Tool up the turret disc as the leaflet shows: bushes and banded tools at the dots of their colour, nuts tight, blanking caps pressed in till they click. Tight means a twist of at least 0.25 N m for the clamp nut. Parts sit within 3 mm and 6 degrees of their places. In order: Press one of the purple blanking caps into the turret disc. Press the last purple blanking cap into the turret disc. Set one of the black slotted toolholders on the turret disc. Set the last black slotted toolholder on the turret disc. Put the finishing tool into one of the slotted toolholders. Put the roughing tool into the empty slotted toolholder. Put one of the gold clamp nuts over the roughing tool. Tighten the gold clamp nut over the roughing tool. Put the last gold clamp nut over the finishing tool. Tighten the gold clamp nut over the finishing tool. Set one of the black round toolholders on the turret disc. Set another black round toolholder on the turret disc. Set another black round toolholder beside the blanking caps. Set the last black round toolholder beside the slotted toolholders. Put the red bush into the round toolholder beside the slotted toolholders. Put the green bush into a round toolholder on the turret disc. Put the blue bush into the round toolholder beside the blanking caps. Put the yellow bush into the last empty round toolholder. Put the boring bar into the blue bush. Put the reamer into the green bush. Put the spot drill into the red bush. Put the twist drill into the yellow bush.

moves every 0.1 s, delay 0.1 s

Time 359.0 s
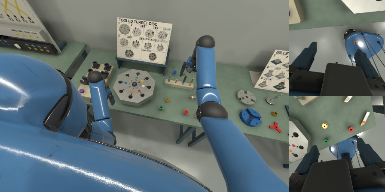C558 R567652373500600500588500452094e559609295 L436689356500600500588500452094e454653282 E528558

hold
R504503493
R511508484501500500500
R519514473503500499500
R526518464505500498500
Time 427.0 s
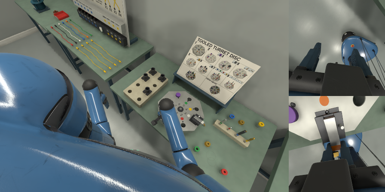C558 R535705321515599493570484430020e545649247 L426701353500600500597500476074e454654278 E528558

R499501501
R498501501501500500500
R498501501504500504500
R499502500507500509500
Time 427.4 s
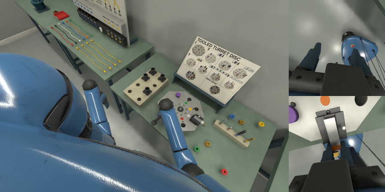C558 R535706321514599494570486430020e545649247 L426701353500600500597500476074e454654278 E528558

R501503499505500510500
R501505499502500508500
R501506500501500504500
R501506500
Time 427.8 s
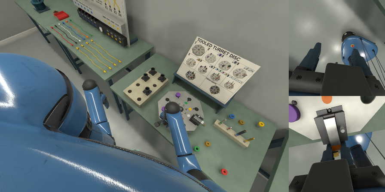C558 R535708322501600500571500429020e548651243 L426701353500600501597500476074e454654279 E528558

R501504500
R501503500
hold
hold
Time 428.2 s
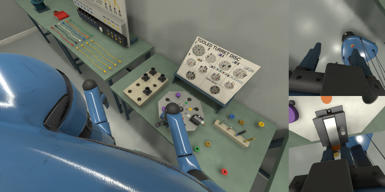C558 R535710322500600501571500430020e548651242 L426701353500600501597500476074e454654279 E528558

hold
R501502500500500500514
R501501500
hold
R501500500
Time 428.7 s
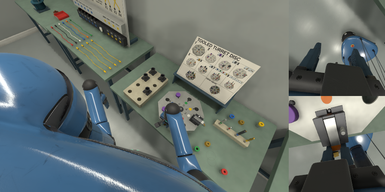C558 R535710322500600501571500430024e548651242 L426701353500600501597500476074e454654279 E528558

hold
R500498500
hold
R500496500
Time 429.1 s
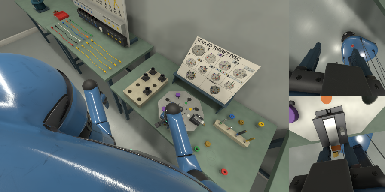C558 R535710321500600501571500430034e548651242 L426701353500600500597500476074e454654278 E528558

R500486500
R503475499500499500500
R514469495500492500500
R527470490499484500505
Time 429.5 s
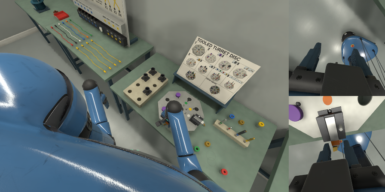C558 R537702321500600501573500431034e548651242 L426701353500600500597500476074e454654278 E528558

R541484486499476500500
R551501482500470500507
R554512480500469500500
R553517480500469499503
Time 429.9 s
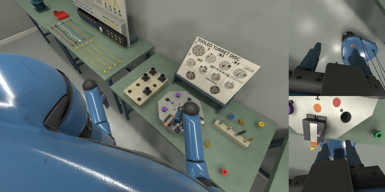C558 R555697314499600501593501464041e552652236 L426701353500600500597500476074e454654278 E528558

R553518481500468499500
R552517482499468499503
R553517481499469499500
R553518481500469499500
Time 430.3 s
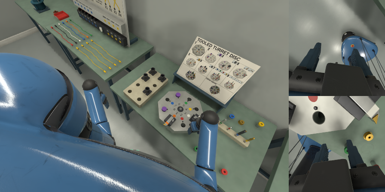C558 R579704306499600500599501511047e556653230 L426701353500600501597500476074e454654279 E528558

R552521481500467499500
R550524482500466499504
R543529485500467499500
R534534488500468499500
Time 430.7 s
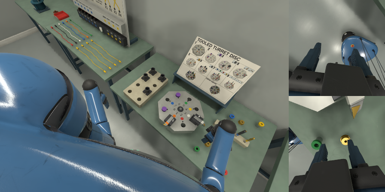C558 R601714298499600500582501558051e559653230 L426701353500600501597500476074e454654279 E528558

R521532492500474499500
R509525496500483499500
R503514498500491499500
hold
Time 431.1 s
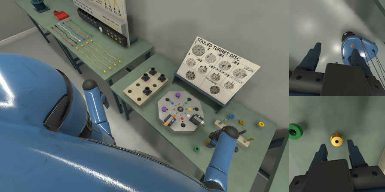C558 R608727295499600500558501581051e563653232 L426701353500600500597500476074e454654278 E528558

hold
hold
hold
R499510501
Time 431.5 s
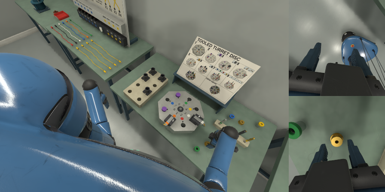C558 R609727295500600500557500582051e563653232 L426701353500600501597500476074e454654279 E528558

R498519501
R499519501
R500515500
R500508500
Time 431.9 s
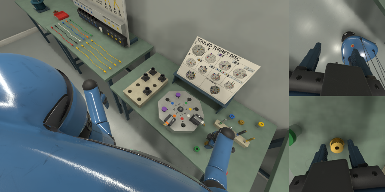C558 R608734296500600500557500582051e564652233 L426701353500600500597500476074e454654278 E528558

hold
hold
R500500499500500500469
hold
hold
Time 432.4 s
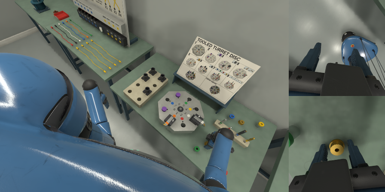C558 R608735296500600500557500582051e564652234 L426701353500600501597500476074e454654278 E528558

hold
hold
hold
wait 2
R498487501500499500500
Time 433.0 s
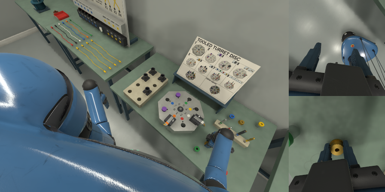C558 R608735296500600500557500582031e564652234 L426701353500600500597500476074e454654278 E528558

R495473502500496500500
R486463507500488500500
R475458512500480500500
R466462516500473500500
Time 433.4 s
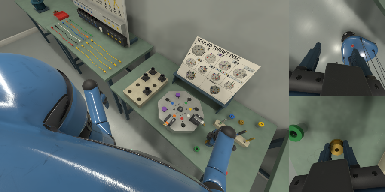C558 R605725297500600500550500587031e561653231 L426701353500600500597500476074e454654278 E528558

R460468520500467500500
R458473521500465501500
R458476521500465501500
R458478522500465501500
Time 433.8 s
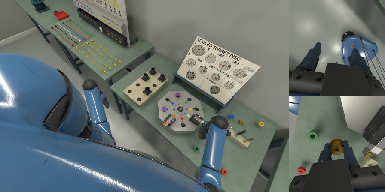C558 R589710305500600500505500600031e558653231 L426701353500600500597500476074e454654278 E528558

R457478522500465500500
R457477521500465500500
R457477521500465501500
R458479521500465501500
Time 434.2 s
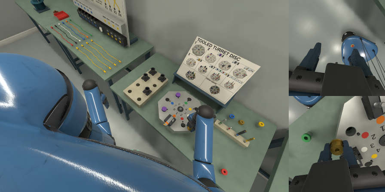C558 R570700315501600500453500588031e555652236 L426701353500600500597500476074e454654278 E528558

R460482520500465500500
R465487518500466500500
R470493515500468501500
R480501510500475501500
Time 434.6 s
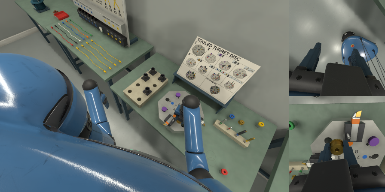C558 R552693323501600500414501551031e552650245 L426701353500600500597500476074e454654278 E528558

R490506505500484500500
R496505502500492500500
hold
hold
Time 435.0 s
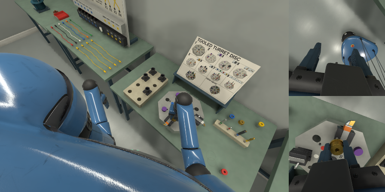C558 R546694326500600500403500526031e550649248 L426701353500600500597500476074e454654278 E528558

hold
hold
R501506500
R501513500501500500500
R500513500
